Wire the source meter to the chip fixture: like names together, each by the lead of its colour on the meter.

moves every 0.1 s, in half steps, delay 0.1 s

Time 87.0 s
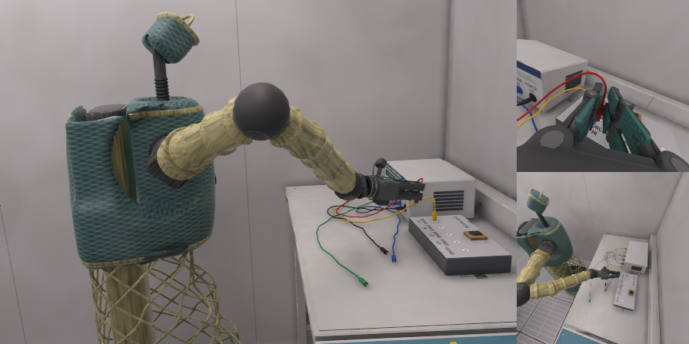C514 R612604598594518528528502404011e501528499

R539524505501536478500
R539532503499530480500
R540542501500518488500
R541548503499508494500
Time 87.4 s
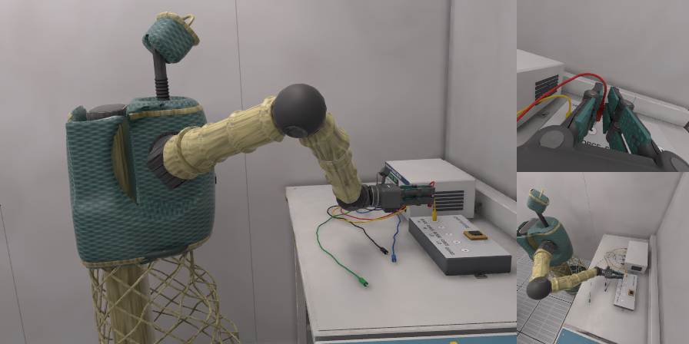C514 R621609599600502503503500400011e521531514

R534540501
R522528501500500500500
R508512501
hold
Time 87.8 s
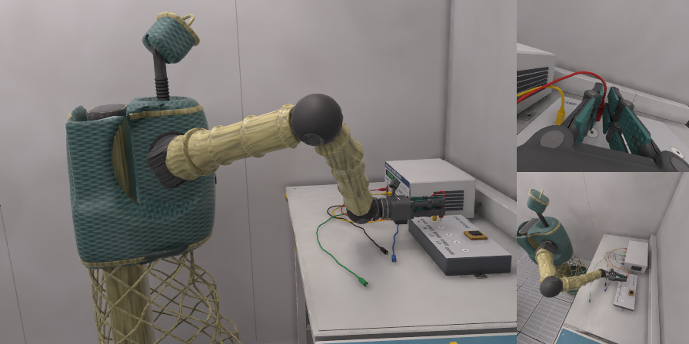C514 R628617599600500499499500400011e529537520

hold
hold
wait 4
R500500502
R500504502
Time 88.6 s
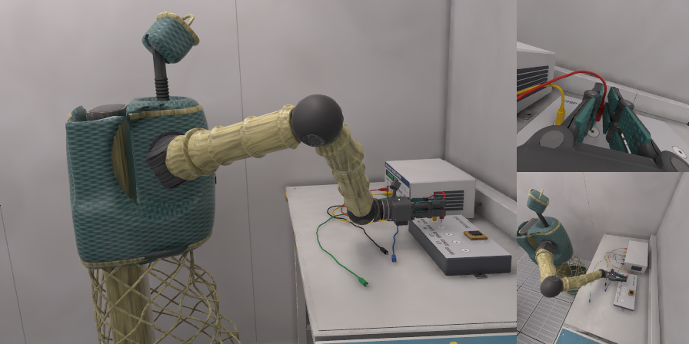C514 R628618599600500500500500400011e529537520

R500508502
R500510500
R498510500
R498510500e505500505
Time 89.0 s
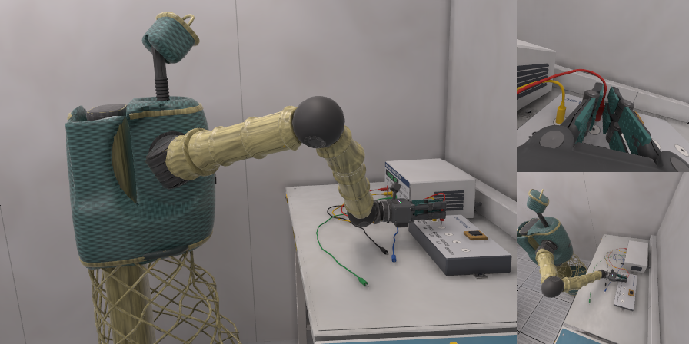C514 R629620599600500500500500400011e530538521

R498510502
R500508502
R500510500
R498510500
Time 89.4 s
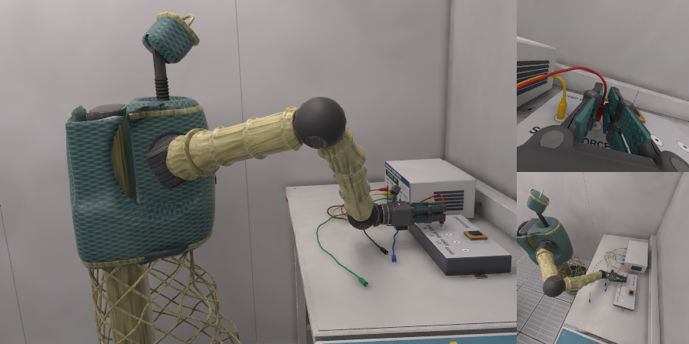C514 R629622599600500500500500400011e531539522

R498510502
R500512502
R500514502
R500514500
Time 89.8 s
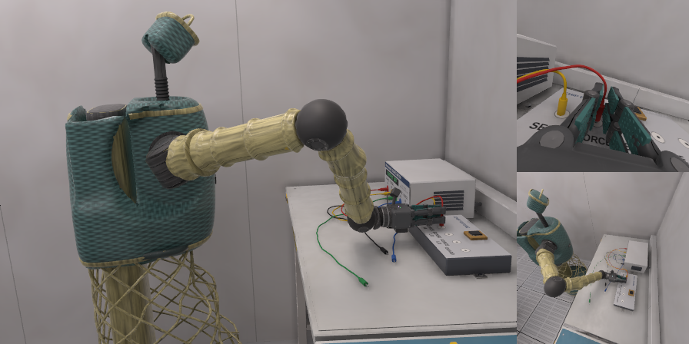C514 R628624599600499499499500400011e532540522

R500518500
R500522500
R500524500
hold
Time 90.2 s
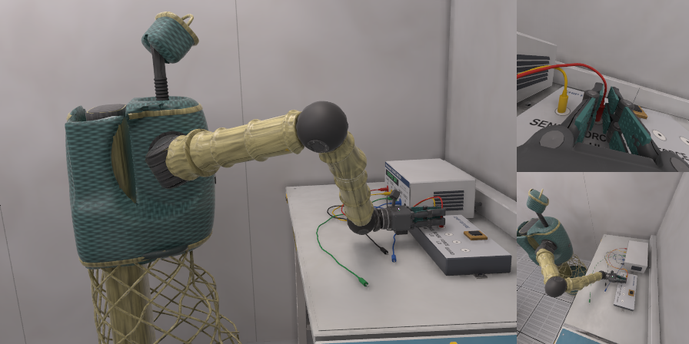C514 R628625599600498499499500400011e533541523

R502502500500500502500
hold
hold
R500502502500500502500
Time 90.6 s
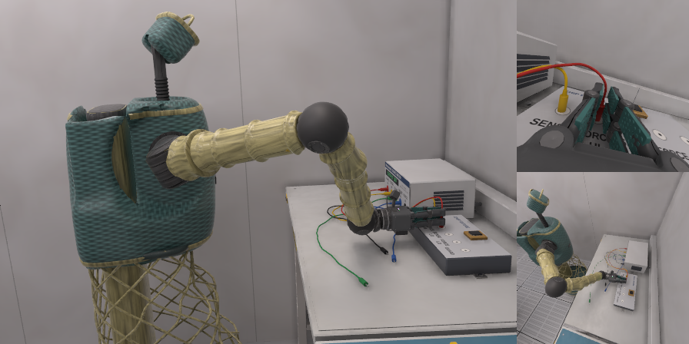C514 R628625599600498500500500400011e533542522

hold
hold
R500500500500500500500
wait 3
R500500502500500500518
hold
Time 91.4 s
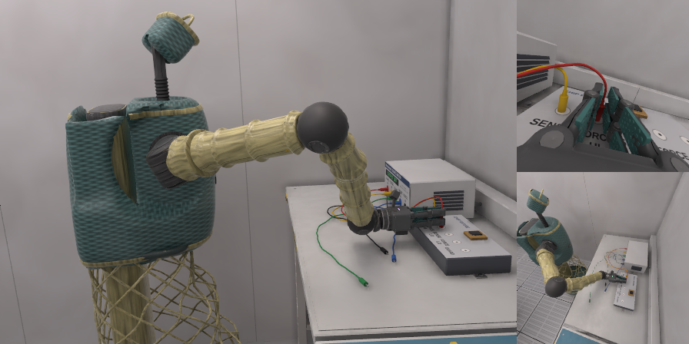C514 R628625599600498499499500400012e533542522

hold
hold
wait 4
R498498502500500502500
R498498502501500504500
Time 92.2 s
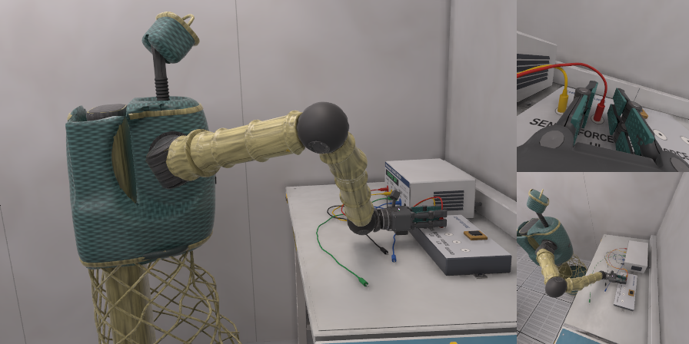C514 R628625599600498499499500400029e533542523

hold
hold
R486498500
R470494500
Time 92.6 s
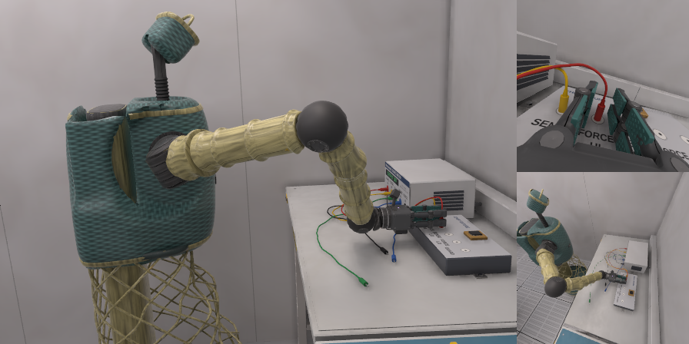C514 R628625599600500499499500400029e532541522

R456488502
R454484500500498502500
R462486501501490508500
R472488502504482514500
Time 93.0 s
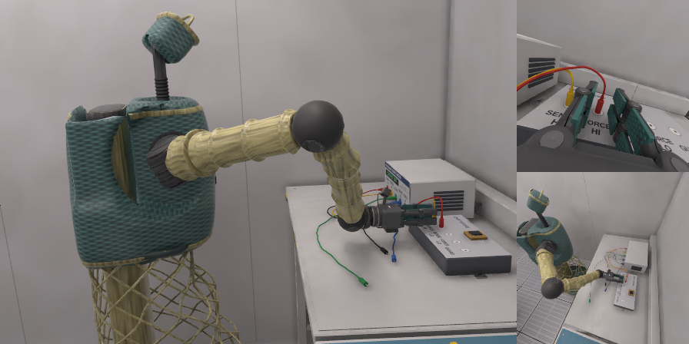C514 R620623599600501500500501400029e529540518

R476488503507474521500
R476488503510470527500e425472440
R474486504510466527500e419476436
R474486504508464527500
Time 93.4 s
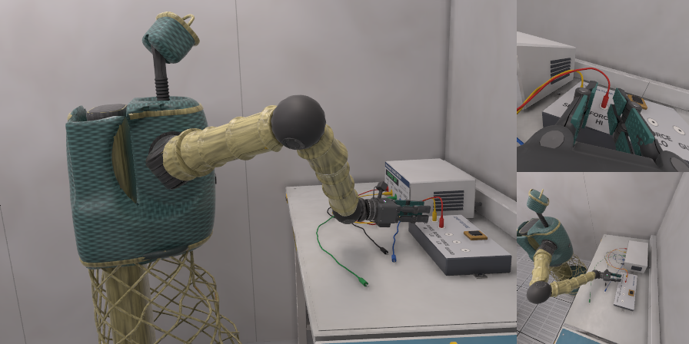C514 R614621600597515518517507402029e516535507

R474486504508464527500
R476484503506464527500
R478482503504464528500
R478482503504464528500
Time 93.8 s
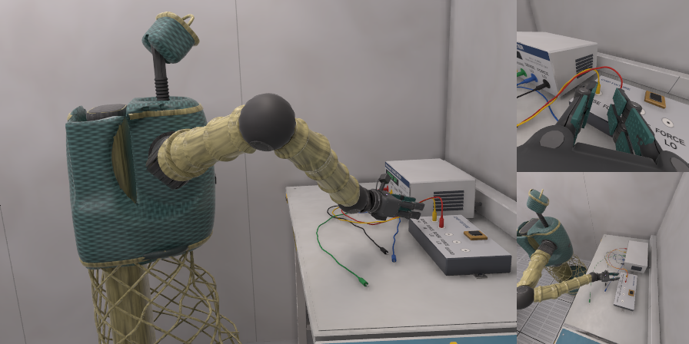C514 R609618600584532543540518410029e500533496

R478480503502464526500
R482480502499462524500
R480478503495460523500
R478478501491458523500
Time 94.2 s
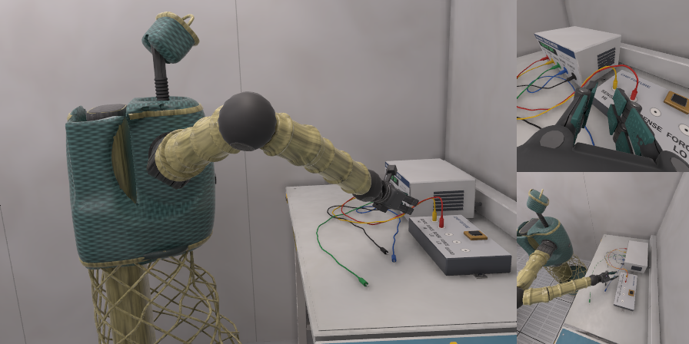C514 R604614601562545564558528423029e491532491

R476476501485458520500e506468517
R476482501480460517500
R480492501480468515500
R484504502477472511500
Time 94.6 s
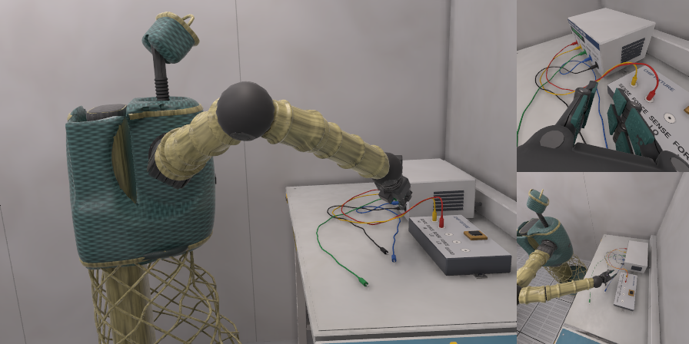C514 R599610601534560573574531440029e491525494

R490520501473472510500
R494530499465472509500
R497538494457470508500e556428587
R495542493450468507500e561424605
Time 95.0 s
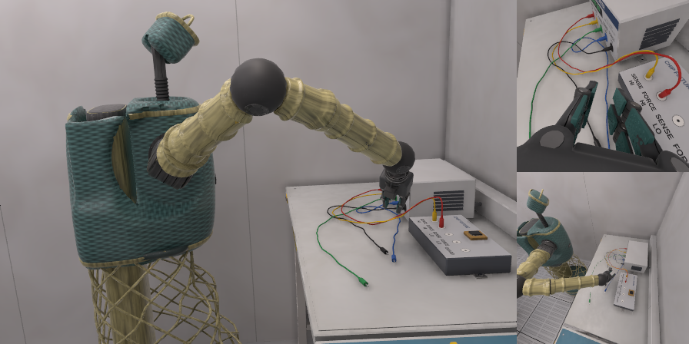C514 R596614600511578561584525452029e502510510

R495542491448470503500e559418621
R495542491445470499500e555416636
R495538491447474497500e547428635
R495532491453478496500e538440630
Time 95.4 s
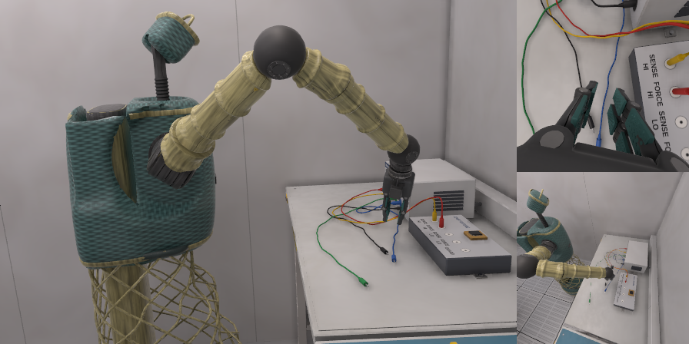C514 R595623598500594533593512464029e511497529

R497528490463482497500e530454613
R497526492471486496500e525470592
R495534493481492496500
R493540491490496499500
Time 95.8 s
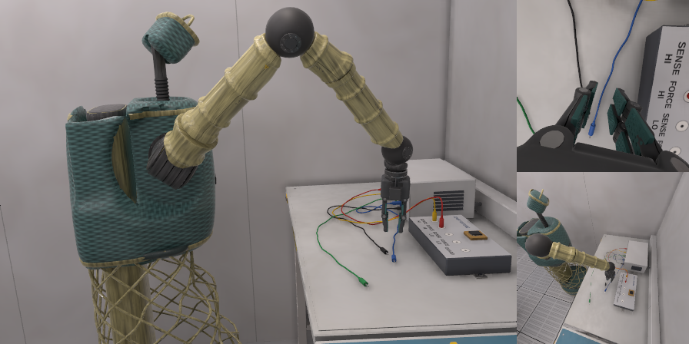C514 R594629596500600505597502476029e518488553

R493536491
R497528492
R497516496
hold
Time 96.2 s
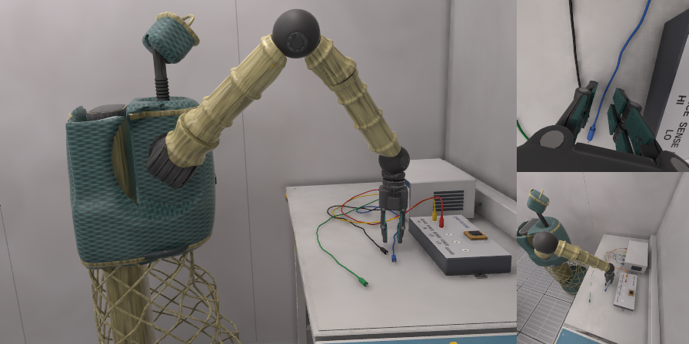C514 R593638594500600500597500477029e523489558

hold
hold
hold
R502504498500500500492
R504510497
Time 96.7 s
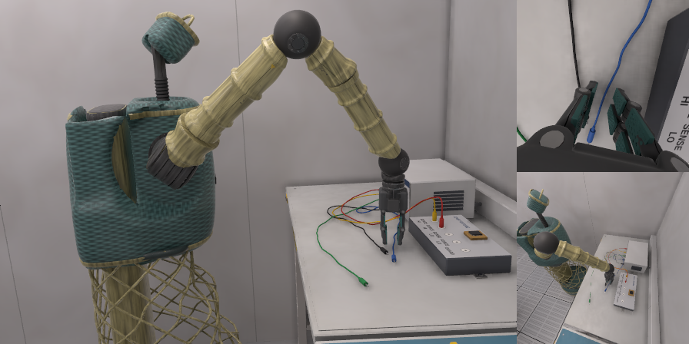C514 R593638594500600500597500477029e523489558

R502514498e508510497
R500514498e508508497
R497510496e504506497
R497506492e499502496
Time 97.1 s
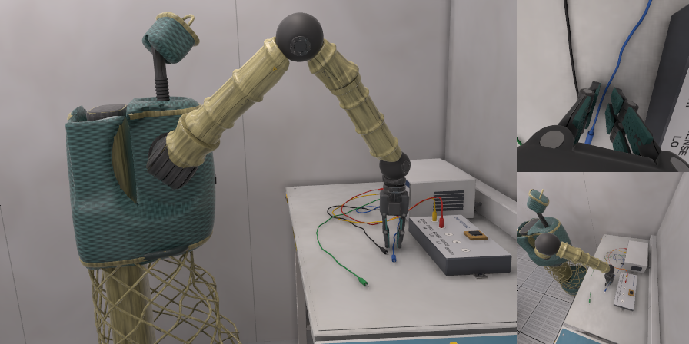C514 R594640594500600500597500477021e524491558

R496502484e496500488
R495500476e492498483
R492500473e489500479
R492500469e487500478
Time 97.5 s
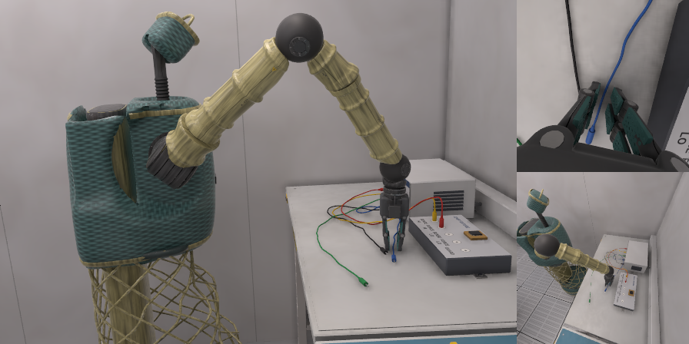C514 R593641590500600500597500477021e524491555

R491498467e487498478
R492498469e489498477
R494498471e489500479
R494500471e489500481
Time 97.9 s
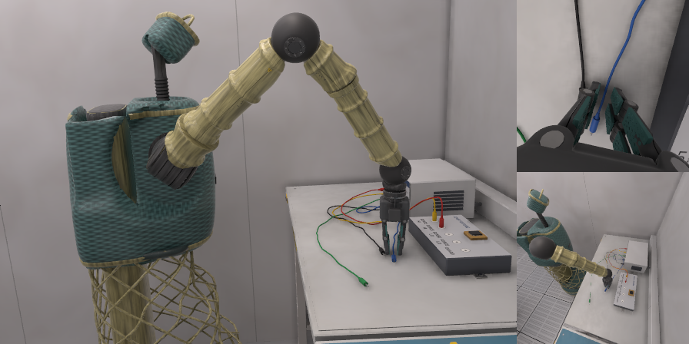C514 R591641583500600500597500477021e521491550

R493500475e490500483
R494498483e492500487
R497498492e495500495
R500500498
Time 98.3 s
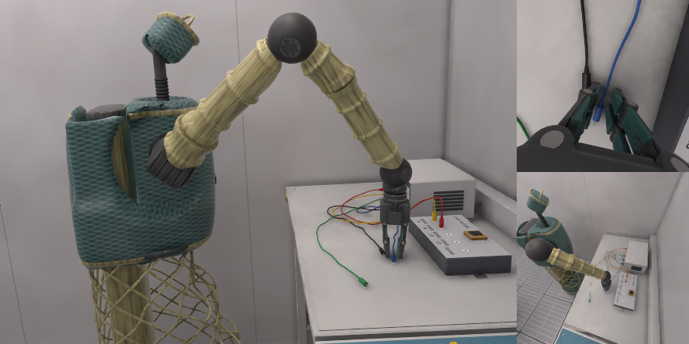C514 R590641578500600501597500477021e519492546

hold
hold
hold
R500502502
R500504502
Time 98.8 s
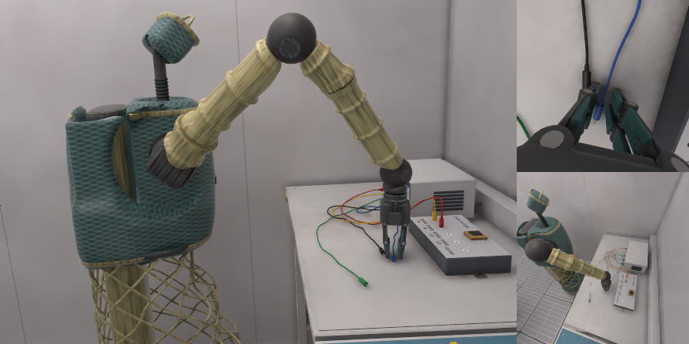C514 R590641577500600500597500477021e519492546

R500506502
R500506502
R498506500
R500500500
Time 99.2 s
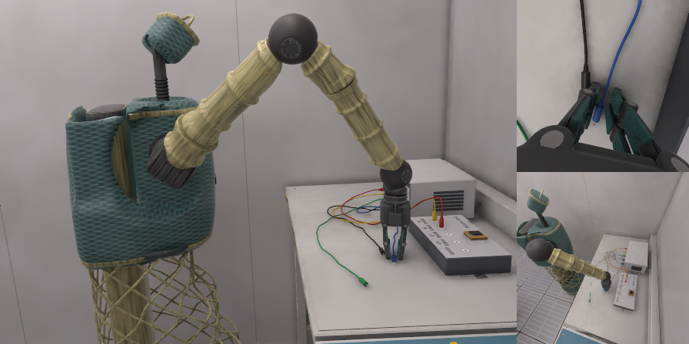C514 R590642577500600500597500477021e519492547

hold
hold
hold
R498500502
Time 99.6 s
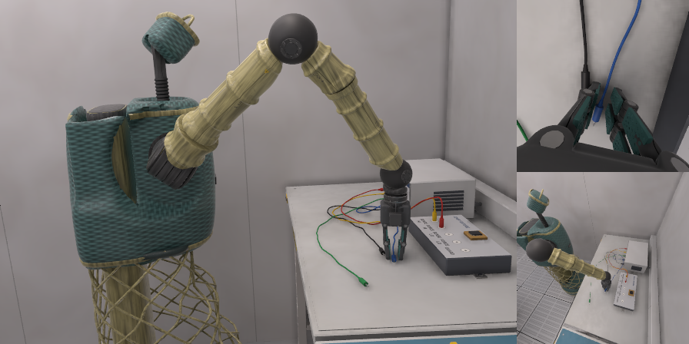C514 R590642577500600500597500477022e519492547

hold
R498500502500500500478
hold
hold
R500498500
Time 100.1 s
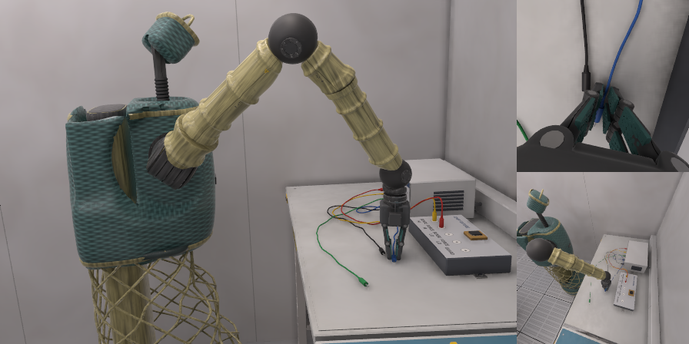C514 R590642578500600500597500477011e519492547

hold
hold
hold
R501484506
R502470512
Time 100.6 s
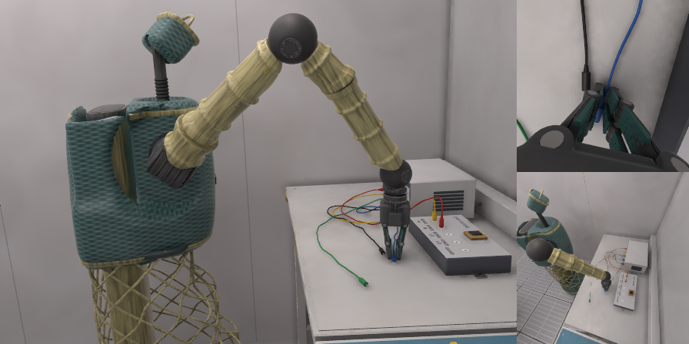C514 R590642578500600500597500477011e519492547

R502462516506504501500
R502464516514508502500
R504468514525512503500e467524418
R504468512534516501500e459544391
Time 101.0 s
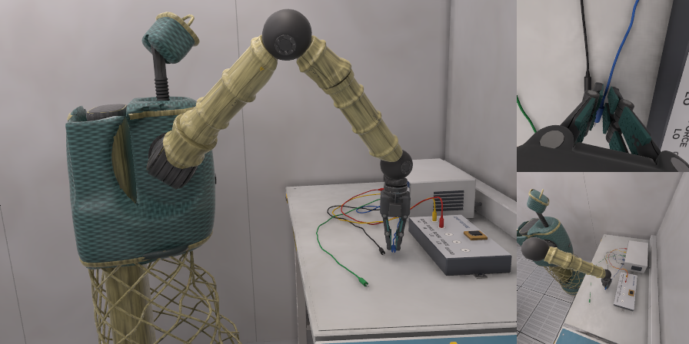C514 R590635581499600505597502475011e515490544

R504464516545522502500e449560374
R506458517551526501500e441576367
R513454518554528499500
R514454516556532494500
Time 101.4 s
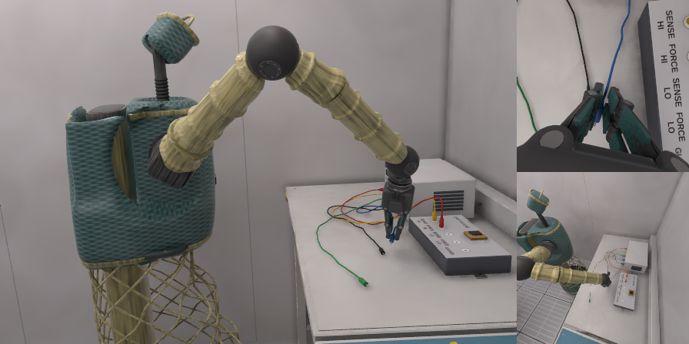C514 R591627584501594535592513462011e505501519

R520454513553536491500
R522456511549538489500e434598404
R527456508544540484500
R531460506539544478500
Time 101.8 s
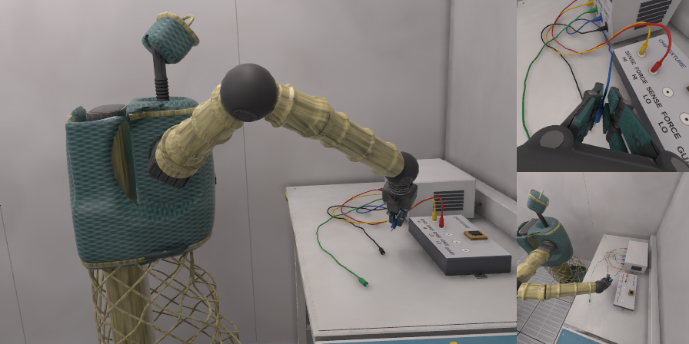C514 R596617586519573565581526447011e491521496

R533464504533548475500
R532468500525550474500
R532474498517548474500
R530480498508544473500
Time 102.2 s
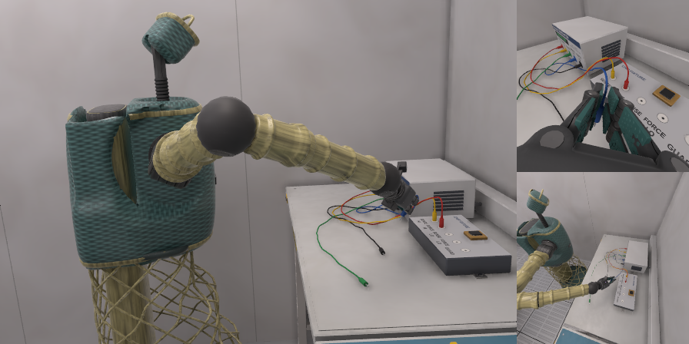C514 R603609586554550568564529429011e480533485

R530488498504542471500
R532490496500540472500e531482520
R532494496496540472500e546476530
R530500498492538471500e559482536
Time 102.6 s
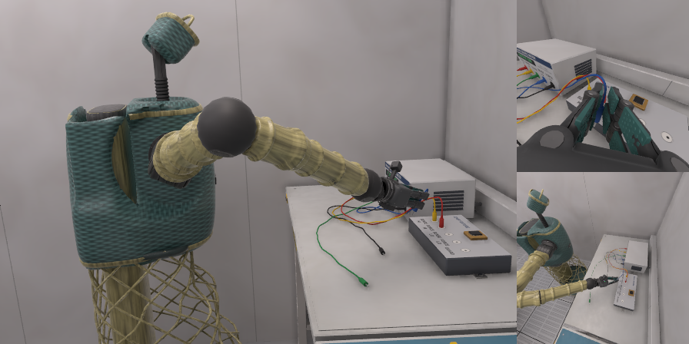C514 R610606585581533549544521413011e483532487

R530506498490538471500
R530510496490538473500
R526514498490536473500
R522516499490532473500
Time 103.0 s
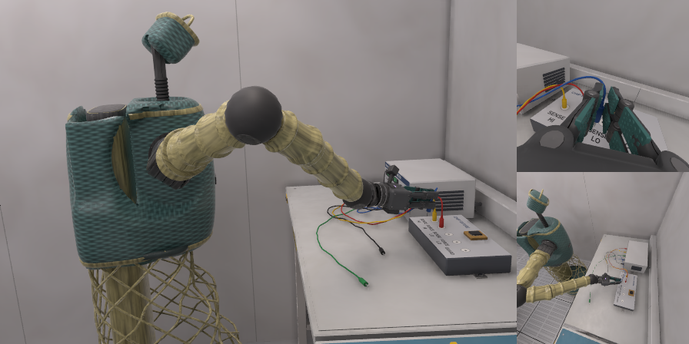C514 R617607584596517522521508403011e497529495

R520516499491528477500
R520520501494522483500
R527530502497512490500
R533538504499504496500e545514534
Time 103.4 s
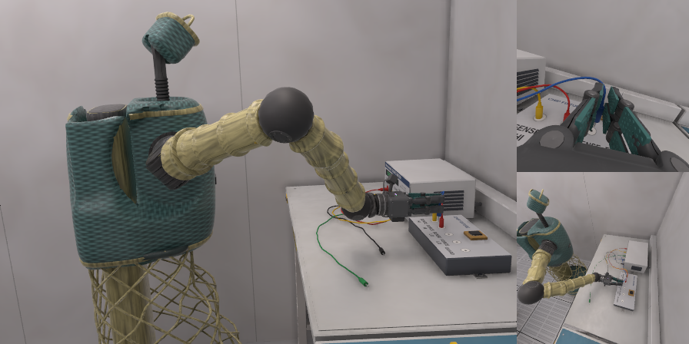C514 R622610584600502502502501400011e513532506

R530534500
R520524501
R508512501
hold
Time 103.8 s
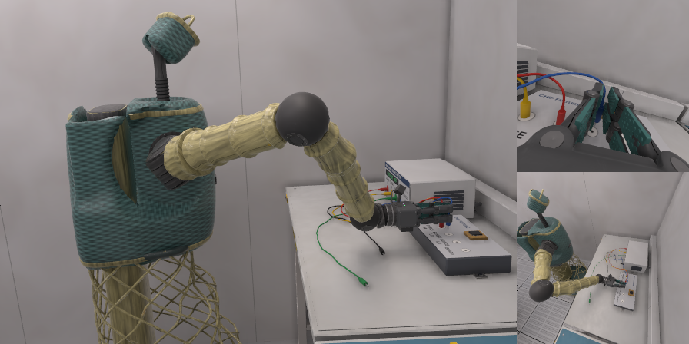C514 R628618584600500500500500400011e521535512

hold
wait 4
R500500502
R500504502
R500508502
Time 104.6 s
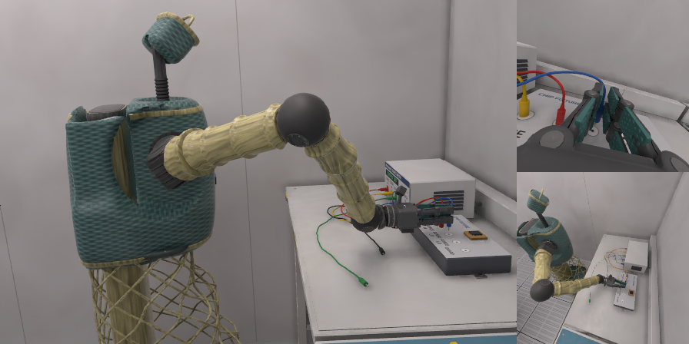C514 R628618584600500500500500400011e521535512

R500510502
R500510502
R500510502
R500510502
